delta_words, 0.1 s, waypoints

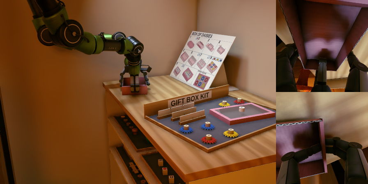R -27 403 1365, 1 99 -16, 2 -16 -99, 1, tips 0 -8 125, 12 10 129, -12 10 128. L -33 378 1455, 1 96 -28, 100 0 2, 121, tips 0 74 145, 12 -63 146, -12 -64 147. Base. Camera 413, -1 28 96, 100 3 0

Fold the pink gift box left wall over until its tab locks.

R down 2 near 1 tipnear 3 close 1t500508497i500490495m500491495 L down 1 near 1 tipaway 0 close 14t500488505i500513502m500509502 B500500500
